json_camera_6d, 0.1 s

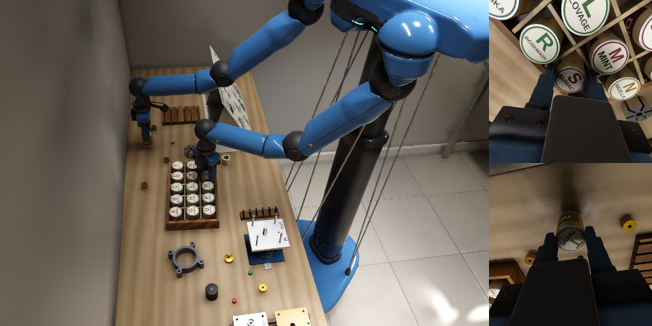R -401 -123 1653, -5 70 71, -17 -71 69, 42. L -141 45 1523, -4 71 71, -78 -47 42, 42. Base. Camera 2017, 5 -71 -71
{"right": {"position": [-0.401, -0.123, 1.653], "rotation": [-0.985, 0.086, -0.152, -0.168, -0.706, 0.688], "gripper": 0.042}, "left": {"position": [-0.141, 0.045, 1.523], "rotation": [-0.629, 0.530, -0.568, -0.776, -0.468, 0.422], "gripper": 0.042}, "base": [0.000, 0.000, 0.000]}

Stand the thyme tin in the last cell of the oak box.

{"right": {"position": [-0.400, -0.152, 1.620], "rotation": [-0.983, 0.092, -0.158, -0.177, -0.705, 0.687], "gripper": 0.033}, "left": {"position": [-0.142, 0.046, 1.524], "rotation": [-0.630, 0.528, -0.570, -0.775, -0.471, 0.421], "gripper": 0.059}, "base": [0.000, 0.000, 0.000]}
